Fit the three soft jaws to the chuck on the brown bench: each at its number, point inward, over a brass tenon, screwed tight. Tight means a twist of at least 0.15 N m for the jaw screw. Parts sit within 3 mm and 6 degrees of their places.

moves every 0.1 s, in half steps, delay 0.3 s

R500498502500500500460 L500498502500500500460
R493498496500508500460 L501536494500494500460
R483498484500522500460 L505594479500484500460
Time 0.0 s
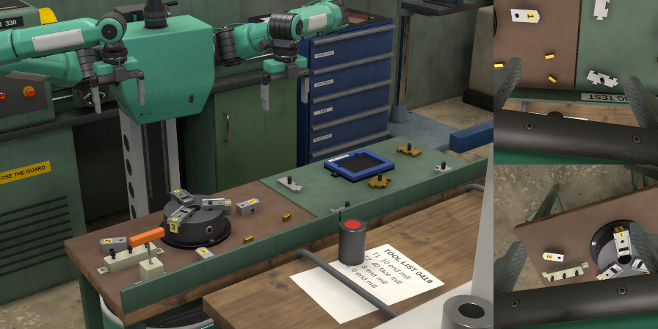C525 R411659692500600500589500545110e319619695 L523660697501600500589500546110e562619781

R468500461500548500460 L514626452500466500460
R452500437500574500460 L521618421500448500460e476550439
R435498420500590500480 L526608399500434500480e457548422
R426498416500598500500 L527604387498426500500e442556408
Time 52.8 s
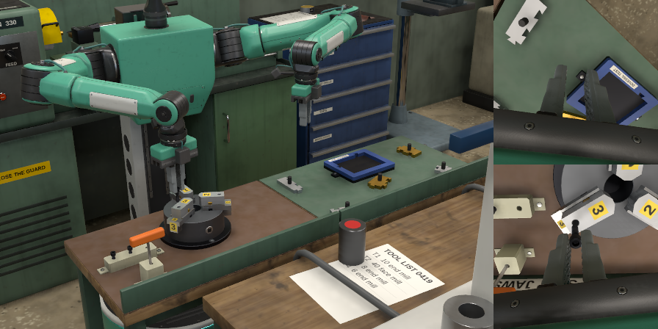C525 R453698641500600500574500567012e365635675 L540690738500600500545500589019e580634822

R498522501
R500524502
R500522502
R498516501
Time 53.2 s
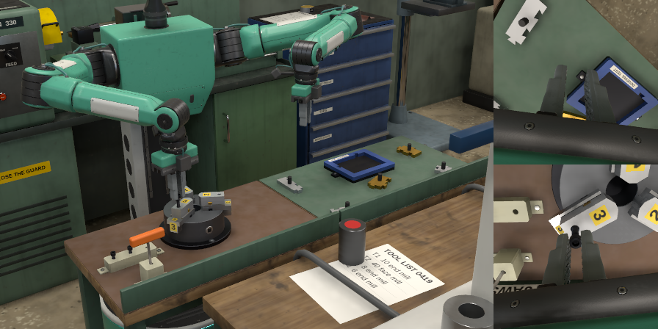C525 R452703641500600500574500567012e365637675 L540690738500600500545500589019e580634822

R498512501
hold
R499504504
hold
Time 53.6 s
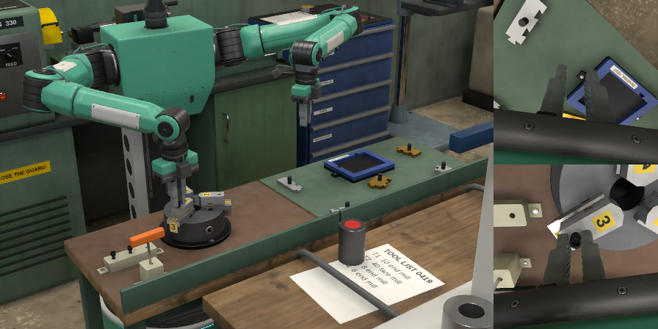C525 R452707640500600500574500567012e365639675 L540690738500600500545500589019e580634822

hold
R499502504500548500500e510492500
R498500501500598500500
R498500501500622500500
R500500502500624500500e508490502
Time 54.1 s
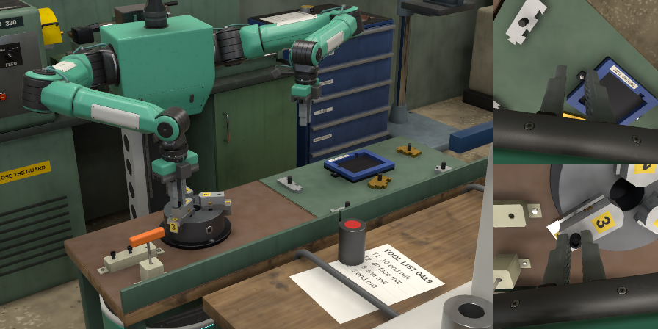C525 R452707640500600500576500565012e366638675 L540690738500600500545500589019e580634822

R500500502500622498500
R500500502500624498500
R500500502500624500500e509484504
R499500504500624500500
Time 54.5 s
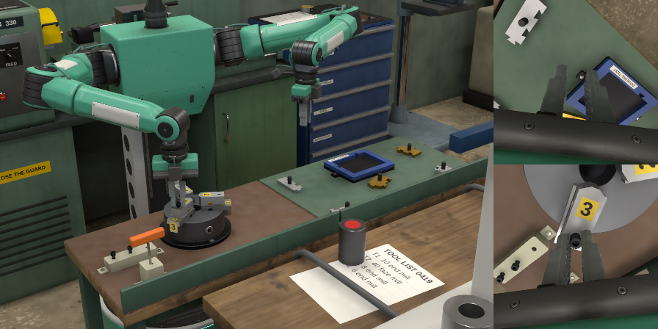C525 R452707640500600500599500484012e366635675 L540690738500600500545500589019e580634822

R499500504500624498500
R499500504500624498500
R499500504502622499500e512486503
R499500504502622499500
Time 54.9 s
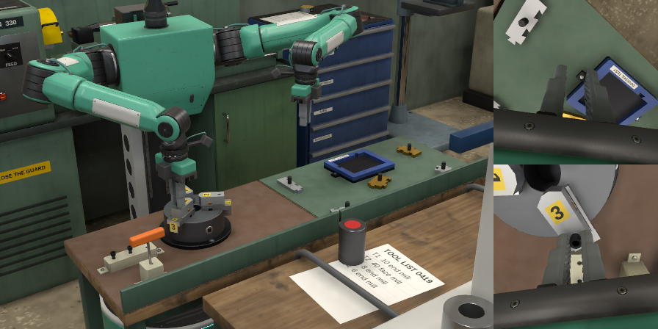C525 R452707640500600499558500419012e367632676 L540690738500600500545500589019e580634822

R499500504500622500500
R499500504500622500500
R499500504502624499500e515482506
R499500504502622499500
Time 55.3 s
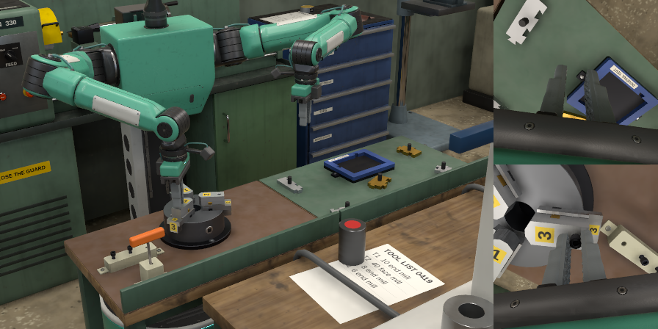C525 R452707640500600500462500408012e368628677 L540690738500600500545500589019e580634822

R499500504502624500500
R499500504502622500500
R499500504500622500500e510496500
R499500504500622500500
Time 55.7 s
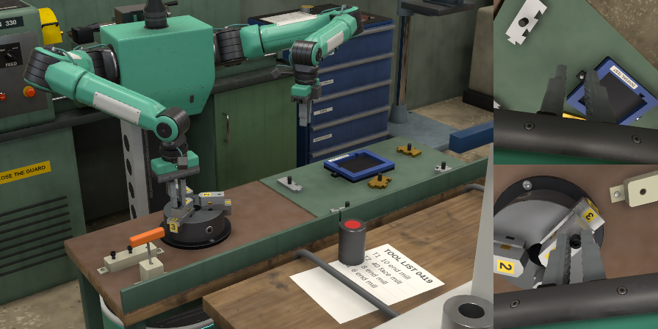C525 R452707640500600500404500472012e370624678 L540690738500600500545500589019e580634822

R499500504502624499500e507506498
R499500504502624499500e503512497
R499500504500622498500
R499500504500606500510
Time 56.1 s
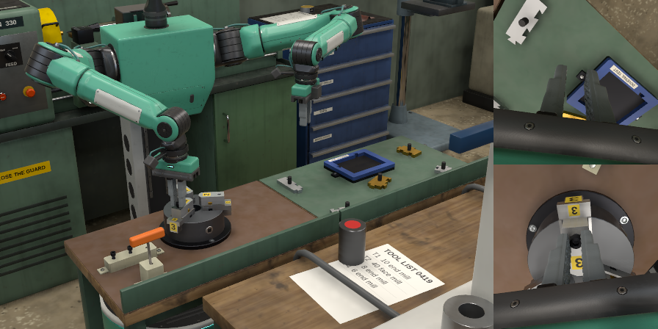C525 R452707640500600499418500558012e371622679 L540690738500600500545500589019e580634822

R499498504500524500508
R500496502500432500500
R498494500500386500500
R498496500500376500500
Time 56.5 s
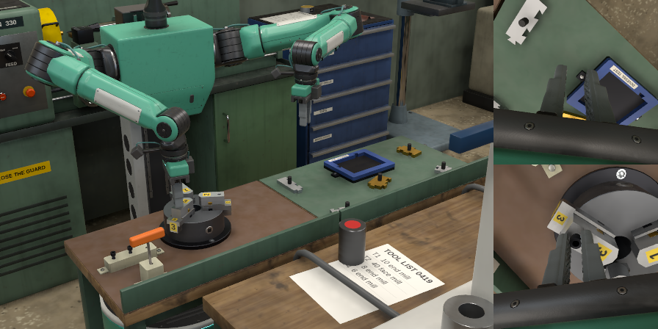C525 R452707640500600499483500598021e372621679 L540690738500600500545500589019e580634822

R496498501500378500500
R498498501500376500500e498522493
R498498501500378500500
R498498501498378500500
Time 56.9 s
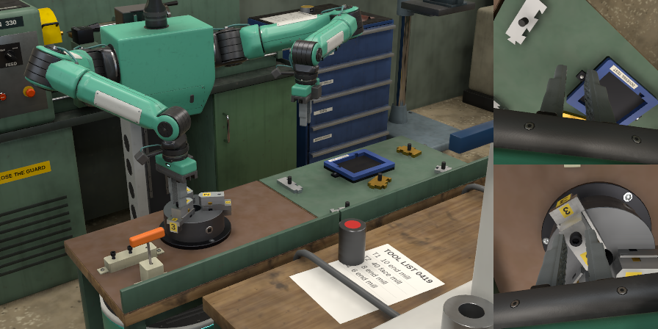C525 R453707640500600500417500556020e369627677 L540690738500600500545500589019e580634822

R498500501498378500500
R498500501500378500500e501518496
R498498501500376500500
R498498501500376500500
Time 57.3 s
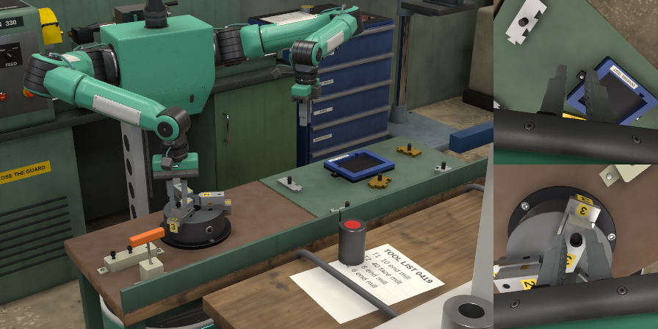C525 R452707640500600500404500471020e368631676 L540690738500600500545500589019e580634822

R498498501500378500500
R500498502498378500500e503514497
R498500501498376500500
R498498501500376500500
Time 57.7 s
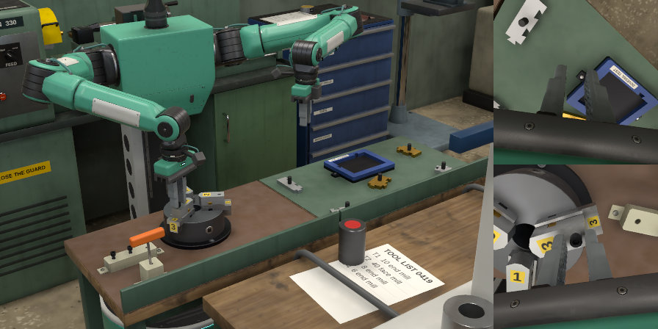C525 R452707640500600500454500411020e367633676 L540690738500600500545500589019e580634822

R498498501500378500500
R498498501500376500500e502510499
R497500503500376500500
R500498502500378500500
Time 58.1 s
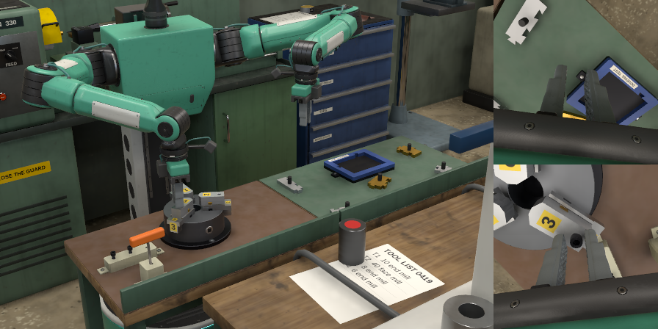C525 R452707640500600500550500413020e366637675 L540690738500600500545500589019e580634822

R498498501500378500500
R498498501498376500500e505512497
R498498501500376500500
R498498501500386500500
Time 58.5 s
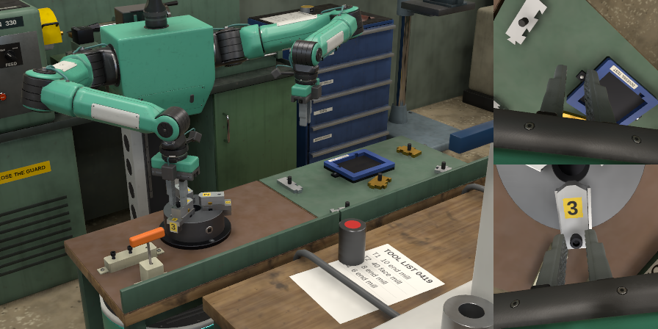C525 R453707640500600500599500485020e365639674 L540690738500600500545500589019e580634822

R498498501500426500500
hold
hold
hold
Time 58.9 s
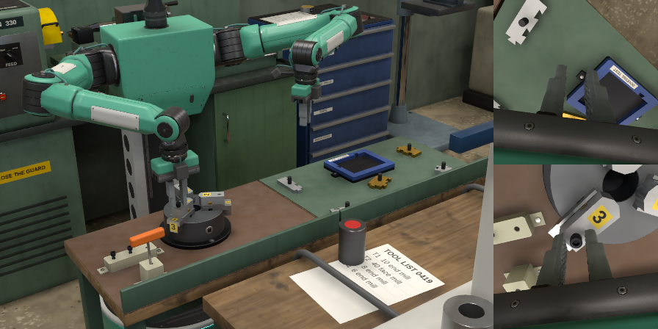C525 R452707640500600500577499564020e365641674 L540690738500600500545500589019e580634822

R500500502500550500489e510492500
R500500502500600500500
R500498502500622500500
R498498501500622500500
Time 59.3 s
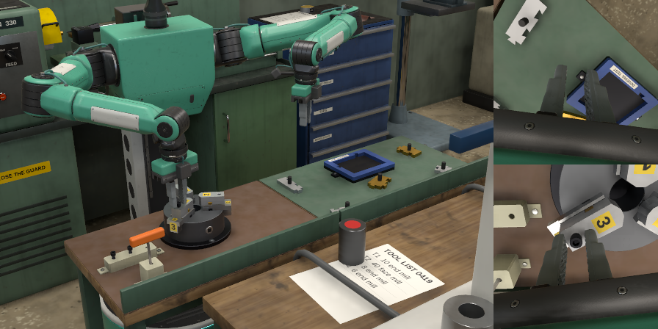C525 R452707640500600500576500565020e365641674 L540690738500600500545500589019e580634822

R498498501500624500500
R498498501500622500496e508488502
R498498501500624500500
R498498501500624500500
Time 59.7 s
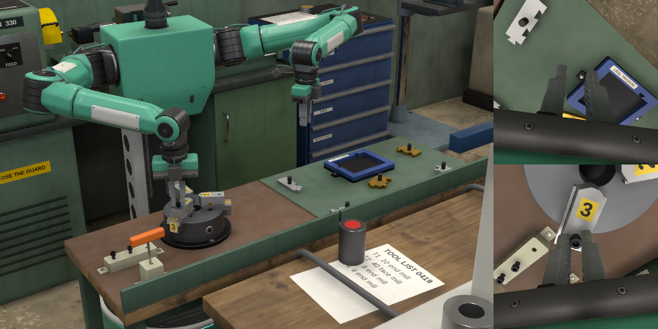C525 R452707640500600500599500484012e365639675 L540690738500600500545500589019e580634822

R498498501500624500500
R498498501500624500500e510486502
R498498501500622500500
R498498501500622500500
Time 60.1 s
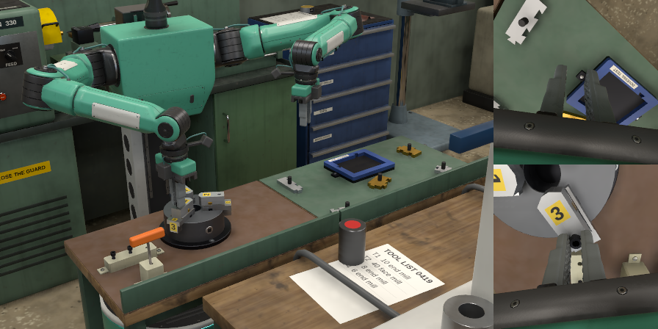C525 R453707640500600500549500413012e366636675 L540690738500600500545500589019e580634822

R497498503500624498500
R497498503500622498500e510484502
R497498503502622500500
R497498503502622500500
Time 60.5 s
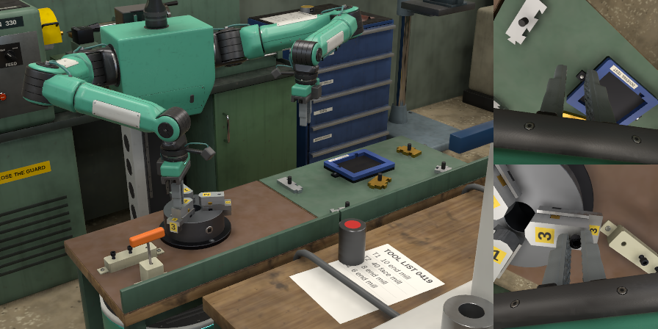C525 R453707640500600500462500408012e367633676 L540690738500600500545500589019e580634822

R497498503500624500500
R499498504500624500500e516484504
R499498504502624499500
R499498504502624499500
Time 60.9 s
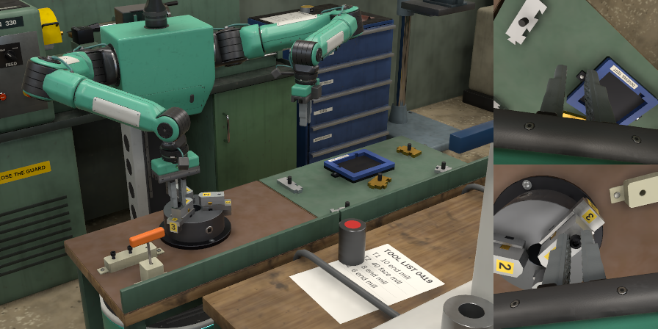C525 R452707640500600500408500461012e368631676 L540690738500600500545500589019e580634822

R499496504500622500500
R499496504500622500500e517478506
R501498504500622498500
R501496504500606498510
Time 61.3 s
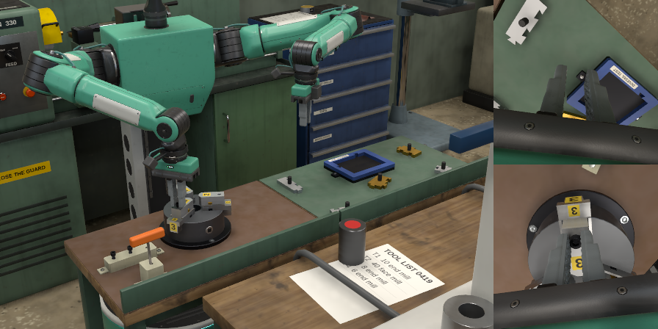C525 R452707640500600500419500558012e369626677 L540690738500600500545500589019e580634822

R501496504500522500508
R500498502500434500500
R496500499500388500500
R494500499500378500500e496524493
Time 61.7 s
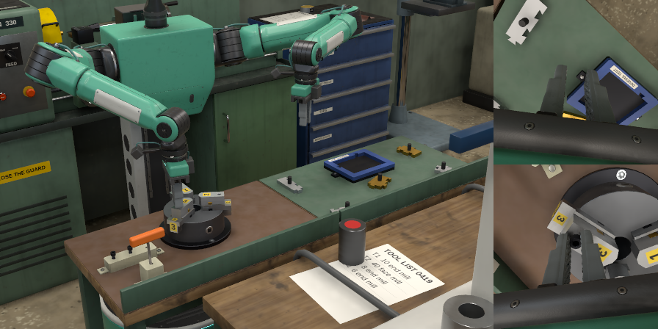C525 R452707640500600499482501598021e371622679 L540690738500600500545500589019e580634822

R496498501500376500500
R500498502500376500500
R500498502500378500500
R498498501498378500500e499518496
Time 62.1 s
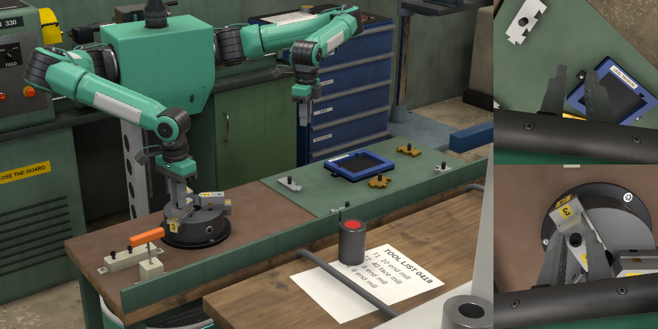C525 R452707640500600500417500556020e369627677 L540690738500600500545500589019e580634822

R496500501498378500500
R498498501498376500500
R498498501500376500500
R498498501500378500500e505516495
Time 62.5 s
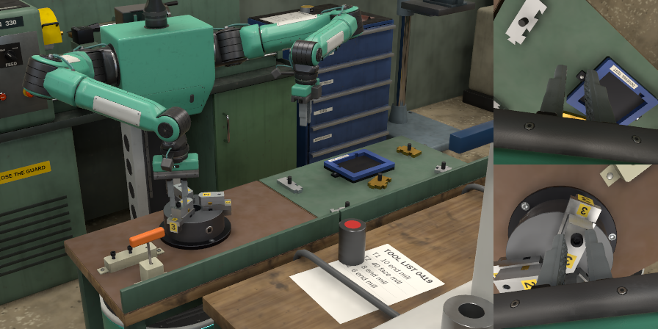C525 R452707640500600500404500471020e368631676 L540690738500600500545500589019e580634822

R498498501500376500500
R500498502498376500500
R498500501500376500500
R498498501500378500500e503516497
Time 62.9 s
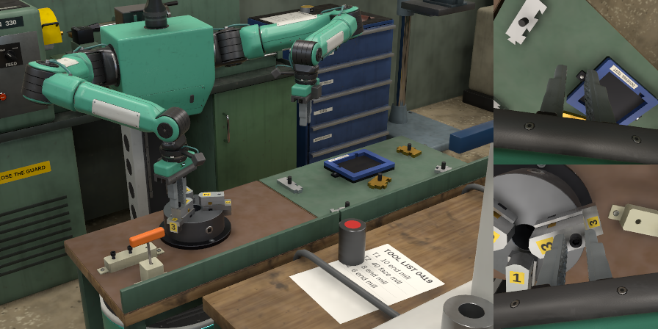C525 R452707640500600500453500412020e367633676 L540690738500600500545500589019e580634822

R498498501500378500500
R498498501500376500500
R498500501500376500500e502512499
R498498501498378500500
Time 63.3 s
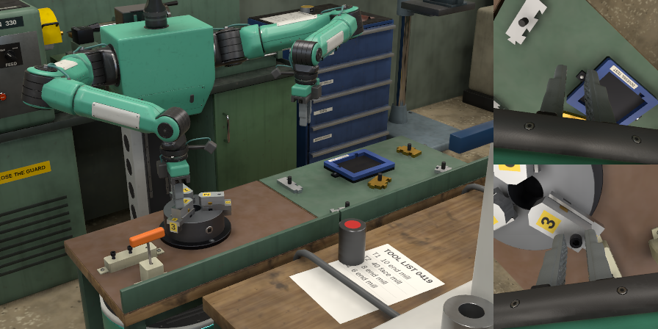C525 R453707640500600500550500413020e366637675 L540690738500600500545500589019e580634822

R498498501498376500500
R498498501500378500500
R498498501500378500500e507510498
R498498501500384500500
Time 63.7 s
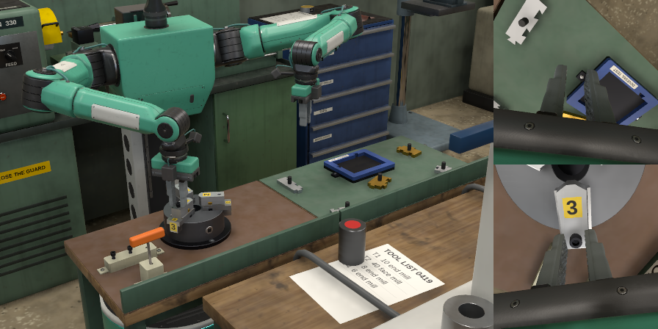C525 R452707640500600500599500485020e365639674 L540690738500600500545500589019e580634822

R500498502498426500500
hold
R498498501500496500500
hold
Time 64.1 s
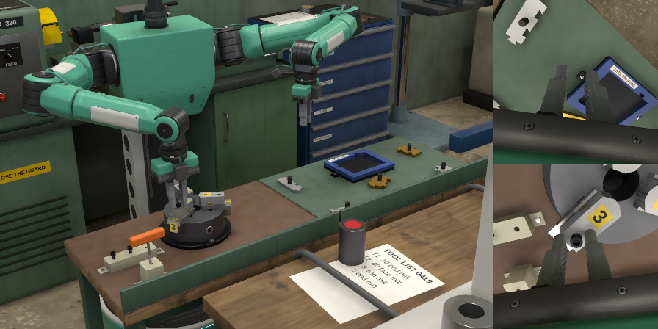C525 R452707640500600500582500558020e365641674 L540690738500600500545500589019e580634822

hold
R500500502500550500489
R500500502500600500500
R500498502500622500500e508488502
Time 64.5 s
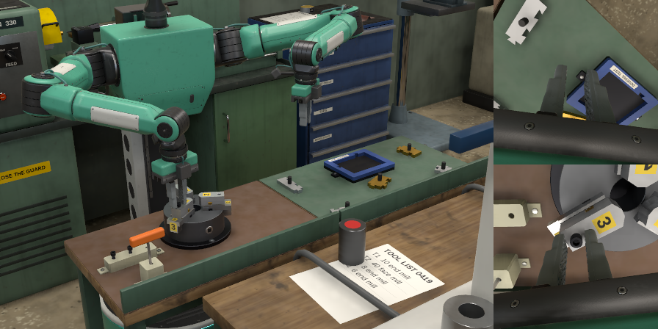C525 R452707640500600500573500568020e365641674 L540690738500600500545500589019e580634822

R498498501500624500500
R498498501500624500500
R498498501500622500497
R498498501500624500497e508490502
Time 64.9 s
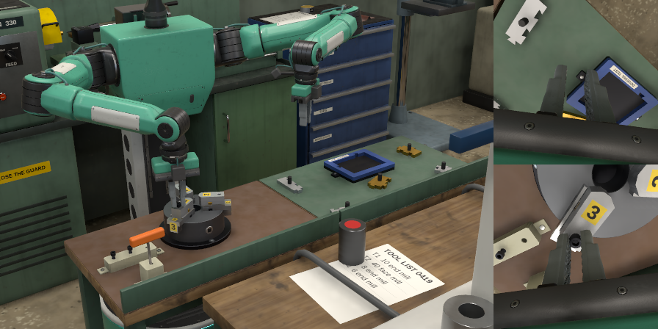C525 R452707640500600500600500506012e365639674 L540690738500600500545500589019e580634822

R498498501500624498497
R498498501500624498497
R498498501500622500497e510486502
R498498501500624500497
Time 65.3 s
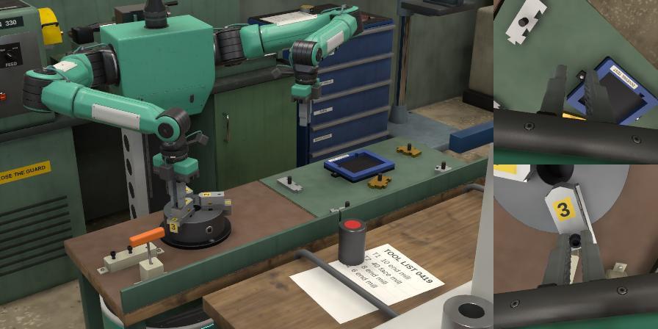C525 R452707640500600500567500426011e366637675 L540690738500600500545500589019e580634822

R499498504500624500505
R499498504500624500500
R499498504500622498500e514486501
R499498504500622498500
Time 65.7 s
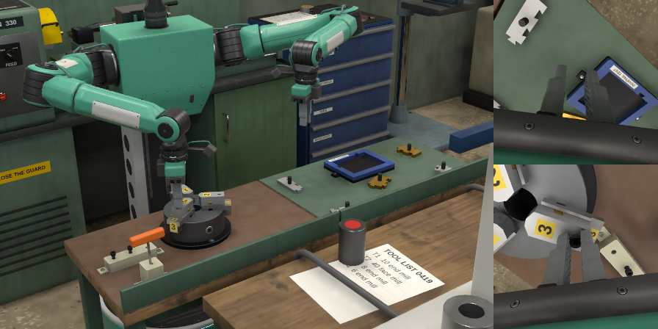C525 R452707640500600500483500401011e367634675 L540690738500600500545500589019e580634822

R499498504500622500500
R499498504502624500500
R500498502502624499500e514486503
R499498504500624498500
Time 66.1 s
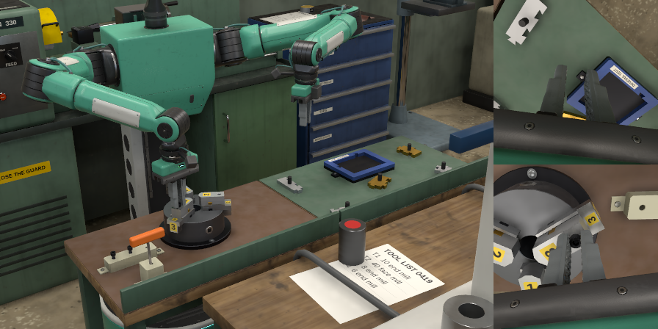C525 R452707640500600499413500451011e368631676 L540690738500600500545500589019e580634822

R499498504500622500500
R499498504500622500500
R499498504500624498500e517482504
R499498504500622498500
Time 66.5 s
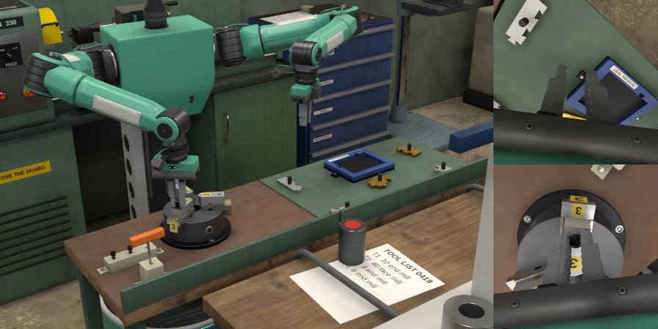C525 R452707640500600500404500528011e369628677 L540690738500600500545500589019e580634822

R499498504500606498510
R499498504502522500508
R499498504500432500500
R498498500500388500500
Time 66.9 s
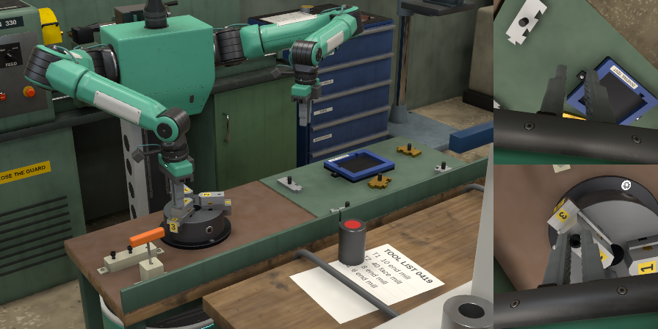C525 R452707640500600499471501596011e371623678 L540690738500600500545500589019e580634822

R496498499500378500500e498522493
R498498500500376500500
R498498501498376500500
R498500501498376500500
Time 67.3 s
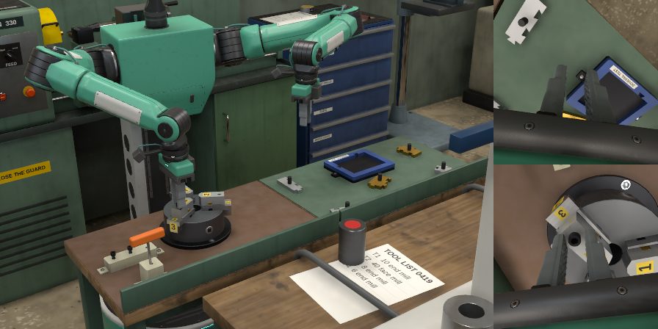C525 R453707640500600500432500574019e370626677 L540690738500600500545500589019e580634822

R498498501498376500500
R498500501500376500500e501516496
R498498501500378500500
R498498501500378500500
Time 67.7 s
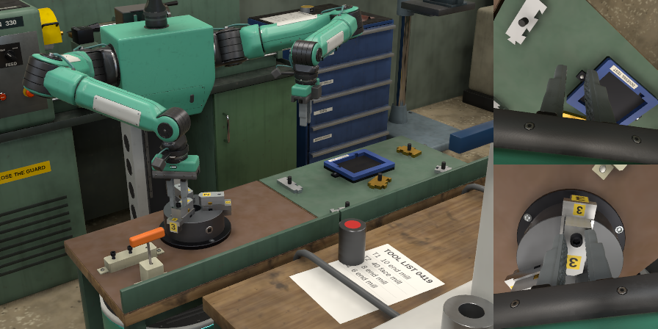C525 R453707640500600500400500492019e368631676 L540690738500600500545500589019e580634822

R498498501500378500500
R498498501498378500500
R498500501498376500500e500512498
R498498501500378500500
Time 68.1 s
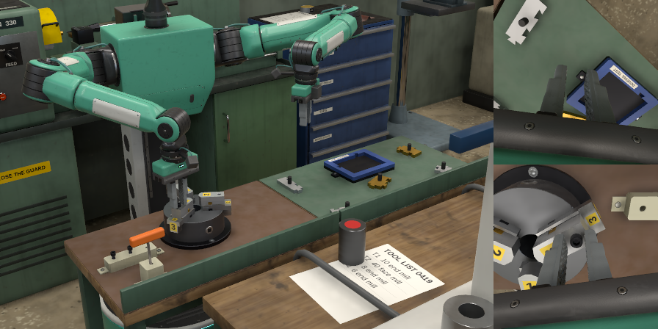C525 R452707640500600500444500417019e367634675 L540690738500600500545500589019e580634822

R498496501500378500500
R498498501500378500500
R498500501500376500500
R498500501500376500500e504508499
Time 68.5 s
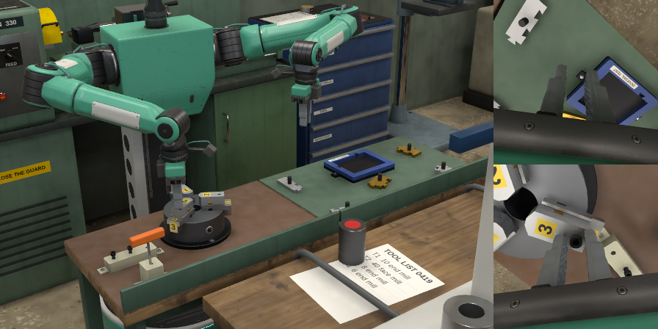C525 R452707640500600500530500405019e366637675 L540690738500600500545500589019e580634822

R498498501498378500500
R500496502498378500500
R498498501500376500500
R498500501500378500500
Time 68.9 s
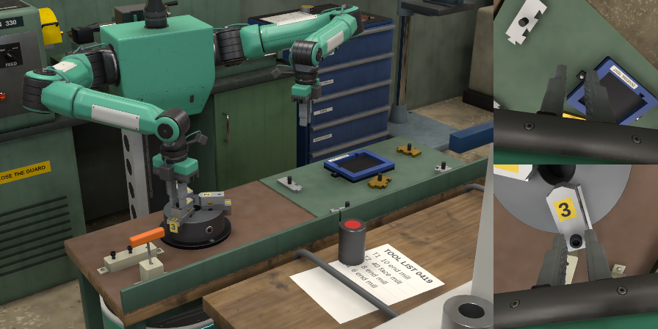C525 R452707640500600500593500464019e365639675 L540690738500600500545500589019e580634822

R498500501500386502500e506506499
R500498502500426500500
R500498502500472500500
R498498501
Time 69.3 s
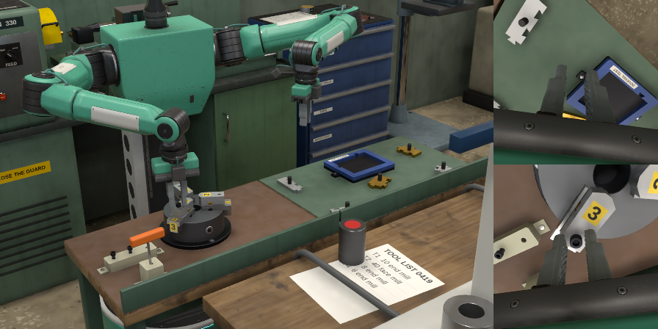C525 R452707640500600500592500540019e365641674 L540690738500600500545500589019e580634822

hold
R498498501500508500489
R498498501500550500500
R498498501500596500500
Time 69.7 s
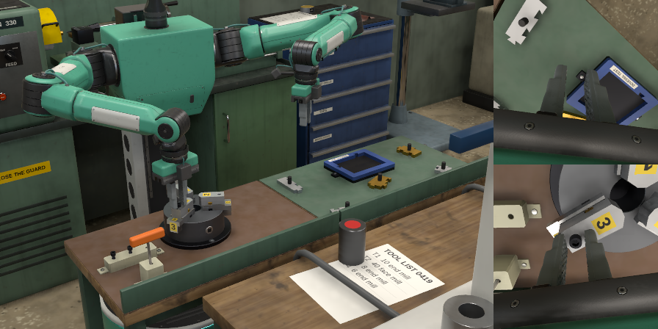C525 R452707640500600500574500568019e365641674 L540690738500600500545500589019e580634822

R498498501500618500500
R498498501500622500497e506490501
R498498501500624500497
R498498501500624500505
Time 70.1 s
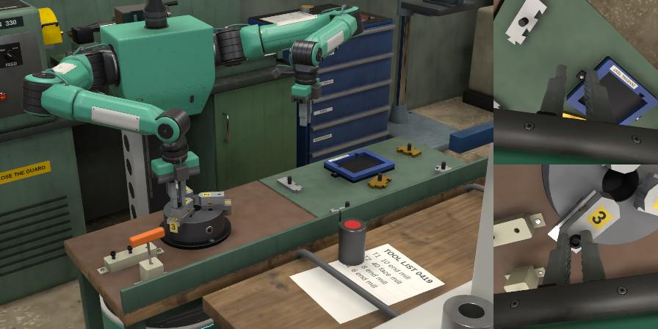C525 R452707640500600500592500539011e365641674 L540690738500600500545500589019e580634822

R498498501500624500500
R498498501500622500500e508488502
R498498501500622500500
R498498501500622500500
